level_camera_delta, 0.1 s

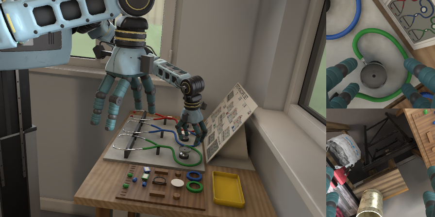R -58 188 521, 0 100 0, 55 0 84, 112, tips 19 -66 131, 19 66 131, -19 66 131, -19 -66 131. L 153 437 987, 11 99 11, 73 -1 -69, 56, tips 19 36 131, 19 -36 131, -19 -36 131, -19 36 131. Base. Camera 522, 3 31 95, 100 -9 0

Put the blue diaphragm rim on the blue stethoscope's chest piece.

R500500500 L502509458495477504501t500499500i500500500m500500500r500500500 B500500500
